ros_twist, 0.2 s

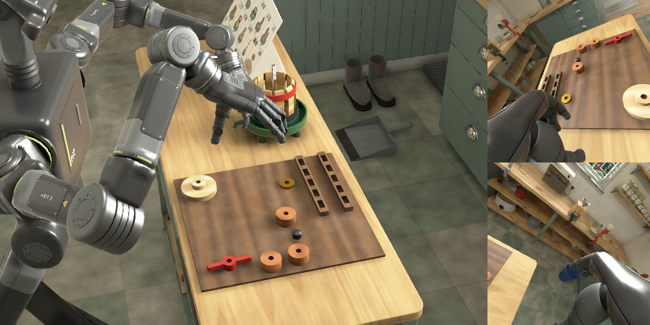R 457 -204 514, 7 -5 -100, 99 9 7, 96, tips 15 -12 123, 21 106 124, 4 106 125, -13 107 122, -28 104 102. L 396 378 142, -10 -9 -99, -68 73 0, 34, tips 15 -13 124, 15 -80 125, 6 -44 74, -10 -40 66, -22 -39 59. Base. Camera 524 -1361 1357, -5 79 -62, 100 4 -4

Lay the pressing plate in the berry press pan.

right_twist: {linear: {x: 0.000, y: 0.000, z: 0.000}, angular: {x: 0.00, y: 0.00, z: 0.00}}
right_gripper: {position: 0.096}
right_thumb: {thumb_x: 0.000, thumb_y: 0.000, thumb_z: 0.000}
right_index: {index_x: 0.000, index_y: 0.000, index_z: 0.000}
right_middle: {middle_x: 0.000, middle_y: 0.000, middle_z: 0.000}
right_ring: {ring_x: 0.000, ring_y: 0.000, ring_z: 0.000}
right_little: {little_x: 0.000, little_y: 0.000, little_z: 0.000}
left_twist: {linear: {x: -0.134, y: -0.189, z: -0.081}, angular: {x: -0.11, y: 0.11, z: -0.14}}
left_gripper: {position: 0.029}
left_thumb: {thumb_x: -0.001, thumb_y: -0.013, thumb_z: 0.000}
left_index: {index_x: -0.001, index_y: 0.013, index_z: 0.000}
left_middle: {middle_x: 0.000, middle_y: 0.000, middle_z: 0.000}
left_ring: {ring_x: 0.000, ring_y: 0.000, ring_z: 0.000}
left_little: {little_x: 0.000, little_y: 0.000, little_z: 0.000}
cmd_vel: {linear: {x: 0.000, y: 0.000}, angular: {z: 0.00}}
